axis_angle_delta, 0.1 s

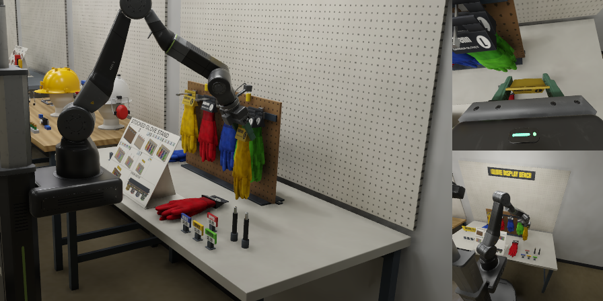R 586 -243 308, 55 0 -84, 0 -100 0, 64. Base. Camera -529 -1669 718, 57 78 -25, 82 -58 4

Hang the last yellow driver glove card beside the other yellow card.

position: 0.1 1.6 0.1; gripper: 6.2
base: 0.0 0.0 0.0
